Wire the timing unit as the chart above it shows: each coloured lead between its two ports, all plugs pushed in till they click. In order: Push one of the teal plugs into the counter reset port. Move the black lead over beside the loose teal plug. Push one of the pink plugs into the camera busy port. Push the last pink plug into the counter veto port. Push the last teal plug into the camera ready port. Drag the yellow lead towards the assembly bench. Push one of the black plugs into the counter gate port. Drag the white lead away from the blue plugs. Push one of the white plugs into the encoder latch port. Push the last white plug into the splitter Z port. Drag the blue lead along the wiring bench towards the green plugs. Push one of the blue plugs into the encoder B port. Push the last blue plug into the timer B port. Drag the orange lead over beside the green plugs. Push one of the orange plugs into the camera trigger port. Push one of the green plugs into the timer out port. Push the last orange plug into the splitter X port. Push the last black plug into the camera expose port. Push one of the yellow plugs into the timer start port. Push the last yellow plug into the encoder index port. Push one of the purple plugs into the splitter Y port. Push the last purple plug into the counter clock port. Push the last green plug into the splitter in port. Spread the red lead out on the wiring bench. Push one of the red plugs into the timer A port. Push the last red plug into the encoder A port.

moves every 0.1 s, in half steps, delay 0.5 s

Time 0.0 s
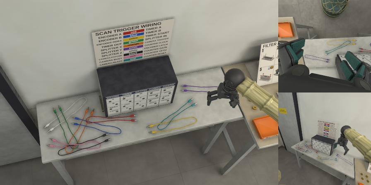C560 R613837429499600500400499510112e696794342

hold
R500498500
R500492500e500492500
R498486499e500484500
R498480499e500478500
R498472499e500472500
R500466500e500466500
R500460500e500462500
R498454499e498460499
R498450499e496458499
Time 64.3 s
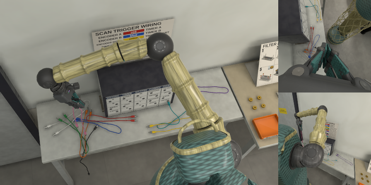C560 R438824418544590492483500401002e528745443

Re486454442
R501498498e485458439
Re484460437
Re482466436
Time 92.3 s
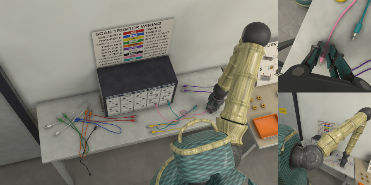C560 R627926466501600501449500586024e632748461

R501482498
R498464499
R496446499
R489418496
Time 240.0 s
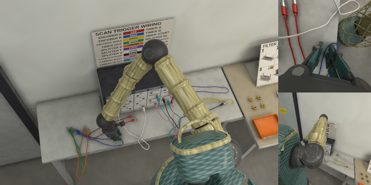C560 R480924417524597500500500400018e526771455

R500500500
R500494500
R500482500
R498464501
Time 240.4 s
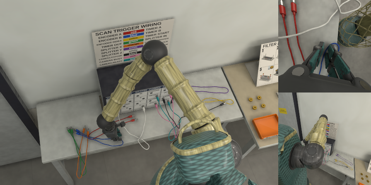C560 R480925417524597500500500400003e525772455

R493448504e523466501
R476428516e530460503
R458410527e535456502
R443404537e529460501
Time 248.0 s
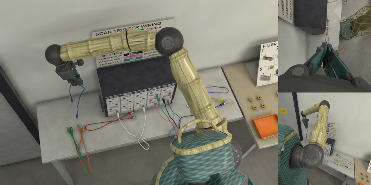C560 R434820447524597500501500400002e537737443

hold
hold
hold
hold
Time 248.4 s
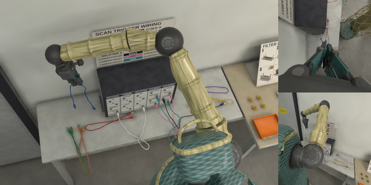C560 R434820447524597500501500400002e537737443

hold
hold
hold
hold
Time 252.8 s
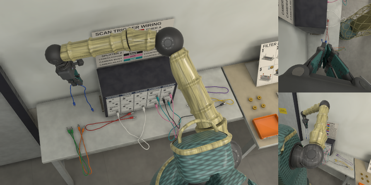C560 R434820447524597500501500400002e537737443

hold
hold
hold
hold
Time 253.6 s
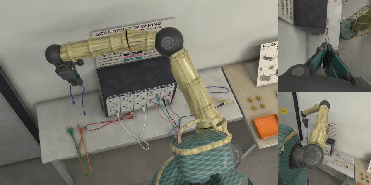C560 R434820447524597500501500400002e537737443

R510516530500534500500
R510516530500536500500
R508516528502536501500e509512513
R508516528502534501500
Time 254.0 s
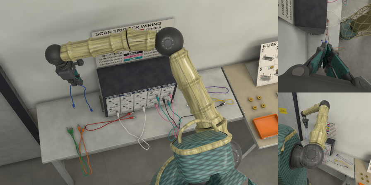C560 R434821448524597500499500400002e537737443

R510516530500534500500
R510514530500534500500
R508514528500536500500
R508514528502536501500
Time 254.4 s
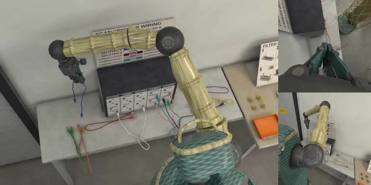C560 R436824454523597493472500404002e539739446

R510516528502534501500e512508514
R509518526500532500500
R502530513499520502500
R492548498
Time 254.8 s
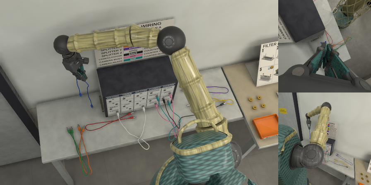C560 R438828460521597488451500413002e540740447

R472570483
R451586477e442552499
R433592473e428564495
R426592469e421566486
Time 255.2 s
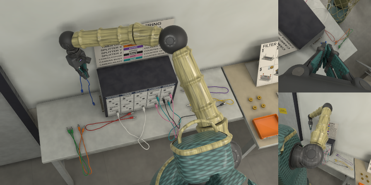C560 R440831466517597483429500429002e542742450

R428592463e422566480
R434594457e429568480
R442594451e436564478
R445596446e439564475
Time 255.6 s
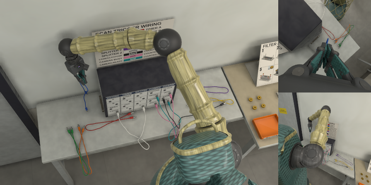C560 R434846464516597482428500431002e535749450

R445594441e438568471
R444588437e435570466
R443586434e439570460
R441586432e441572455
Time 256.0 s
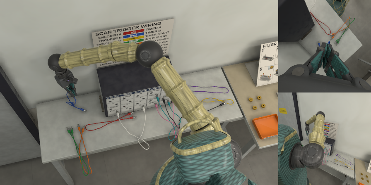C560 R417869455517597482427500431002e514769445

R441584432e439576448
R443584434500500500500e444584443
R446584437e449588441
R452584444e457588443
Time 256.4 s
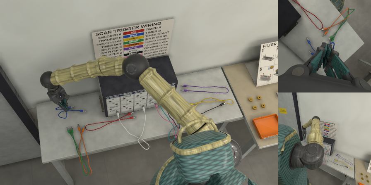C560 R404890442517597482428500431002e500784437

R470570462
R485552481501500502516
R494528494
R499508498
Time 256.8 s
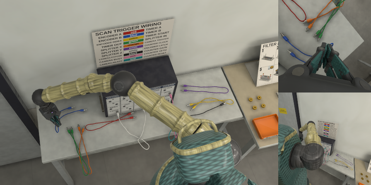C560 R391909428517597482427500431002e488803425

hold
hold
R500490500
R500480500
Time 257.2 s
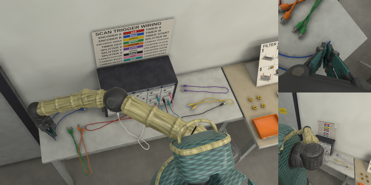C560 R385922421517597482427500431017e483815418

R500464500
R500450500500500500508
R499448502
R500458500
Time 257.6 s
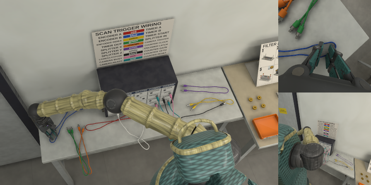C560 R385923421516597483427500431018e483814418

R500478500
hold
R501500498
hold
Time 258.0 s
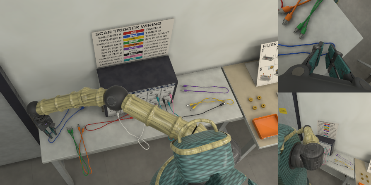C560 R385914421516597483427500431023e484806420

hold
hold
R502478501
R505452506e510466514
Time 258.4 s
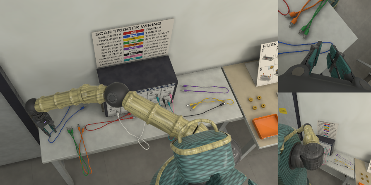C560 R385910421516597483427500431026e484804420

R514424517502506501500e523442528
R527412529502516501508
R535420542503538503500
R542440548507560504500
R543458551509572505500
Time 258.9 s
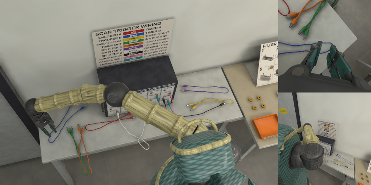C560 R385907421516597483427500431026e486800421

R543468551510574503500
R544480549510572501500e540432514
R542488548511572499500e532442506
R544500549511572499500
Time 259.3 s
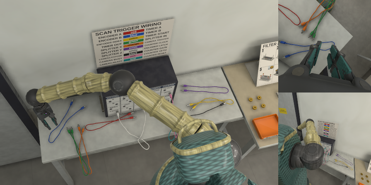C560 R392890428511598483414500448034e495780430

R544508549511572497500
R544520549510572495500
R542532548511572493500
R544554549509572492500e479506479
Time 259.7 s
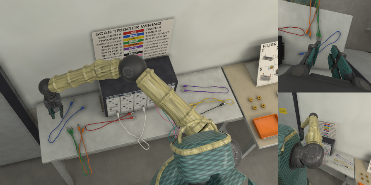C560 R401884439500599487400500502034e504764433

R544570549509566492500e476526489
R537588543506542494500e479546502
R527596529502516499500e479560513
R516584515e486554512
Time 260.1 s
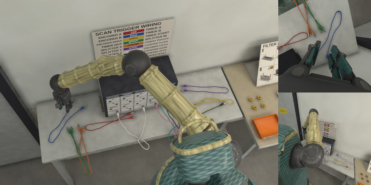C560 R411887450497600496417500555034e504757428

R505558504502500501500e488540507
R502530499e491522501
R501510498e498508501
hold
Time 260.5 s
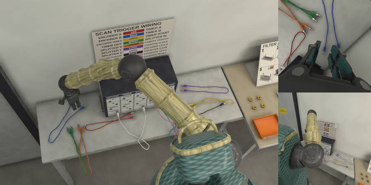C560 R420904460502600500445501584034e500766429

hold
R500500500
hold
R498502499500498500491
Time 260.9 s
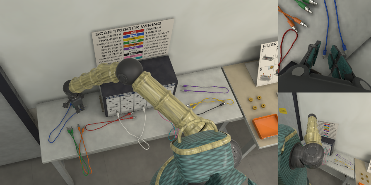C560 R421915461501600501446500584034e498772430

R495518503500486500500
R493534504500478500500
R495538503500484500500
R498532499500494500500
R501524498
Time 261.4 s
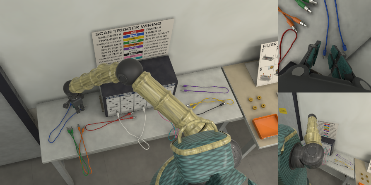C560 R421915462501600501446500584034e498772430

R502518499
R500510500
R500508500500500500475
hold
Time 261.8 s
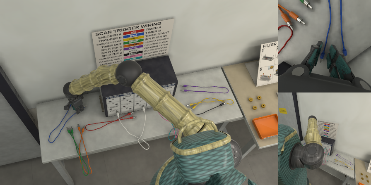C560 R420922462501600501436500577025e497779432

hold
hold
R501504496
R501498496
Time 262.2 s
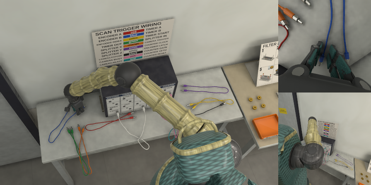C560 R420925462501600501436500577025e497781432

R501486498
R500464500
R502442499e515456500
R509418492e521434498
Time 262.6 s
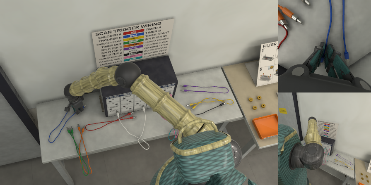C560 R420925462501600501436500577011e497781432

R514396488e528412490
R525388474500494500500e536400486
R539392462499488498500
R555404450499476498500
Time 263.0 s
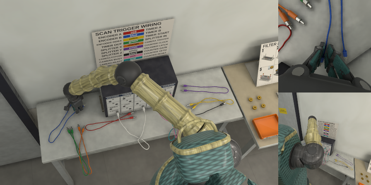C560 R420918462501600501436500577011e498775431

R567418437499462498500
R577434432499452498500e562410488
R584444430499448498500e567420493
R594458432501444498500e569428494
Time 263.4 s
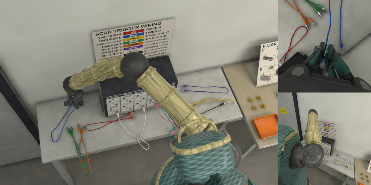C560 R426895457501600502433499574011e506753428

R599468436501442498500e570436498
R609476445499440498500e574446506
R615484458499438498500e576454511
R618498475501438498500e575466521
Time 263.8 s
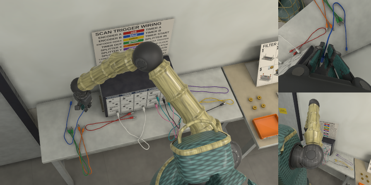C560 R440881444501600503415499552011e516737425

R614516495501442498500e565482528
R584548519501466498500e524512532
R549574538e484538533
R518572537499498498500e467542526
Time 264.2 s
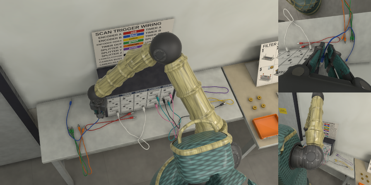C560 R463874431500600504400499510011e531721423

R502550528e471534514
R498522514e482516505
R501504504e493506502
R499498502502500501500e499500498
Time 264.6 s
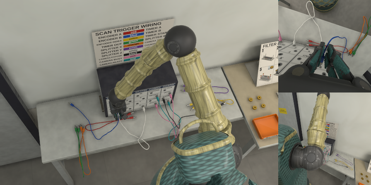C560 R484881432498600505403499477011e543718428

hold
hold
hold
R495498503498502499500
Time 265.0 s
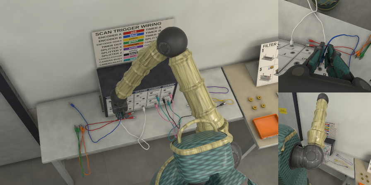C560 R485891438499600504403500476011e538725433

R489498507496504501500
R491498510496502501500
R497500510
R498500508
